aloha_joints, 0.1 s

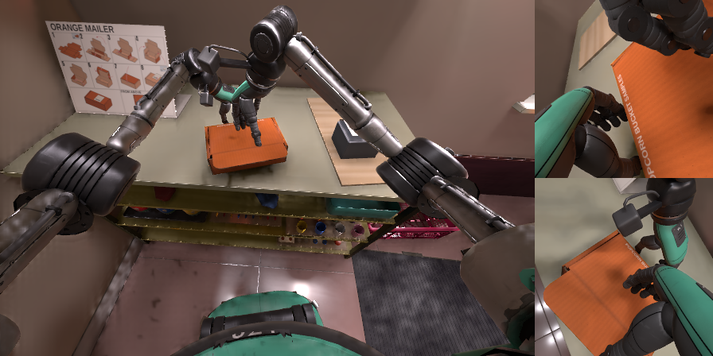R joints 72 20 -49 97 53 -99 34, 521 -10 146, -23 -2 -97, 89 41 -22, 92, tips 15 -7 125, 21 100 125, 4 101 125, -13 101 122, -28 99 105. L joints 78 4 -41 39 64 -71 -61, 693 28 64, 17 7 -98, -23 97 3, 50, tips 15 -15 124, 21 -79 126, 4 -79 126, -13 -80 122, -27 -82 110. Torso joints 217. Base. Head -7 44. Camera 148 -10 439, 60 -9 -79, -12 -99 2
[1.370, 0.065, -0.718, 0.676, 1.122, -1.244, -1.064, 0.52, 0.015, -0.015, 0.124, 0.021, -0.079, 0.126, 0.004, -0.079, 0.126, -0.013, -0.080, 0.122, -0.027, -0.082, 0.110, 1.248, 0.348, -0.855, 1.701, 0.922, -1.723, 0.590, 0.96, 0.015, -0.007, 0.125, 0.021, 0.100, 0.125, 0.004, 0.101, 0.125, -0.013, 0.101, 0.122, -0.028, 0.099, 0.105, 0.217, 0.000, 0.000, 0.000, -0.121, 0.759]

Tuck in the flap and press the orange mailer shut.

[1.370, 0.066, -0.718, 0.675, 1.123, -1.244, -1.065, 0.52, 0.015, -0.014, 0.124, 0.021, -0.079, 0.126, 0.004, -0.079, 0.126, -0.013, -0.080, 0.122, -0.027, -0.082, 0.110, 1.249, 0.347, -0.855, 1.703, 0.923, -1.725, 0.592, 0.96, 0.015, -0.007, 0.125, 0.021, 0.099, 0.125, 0.004, 0.100, 0.126, -0.013, 0.100, 0.122, -0.028, 0.101, 0.104, 0.217, 0.000, 0.000, 0.000, -0.120, 0.759]
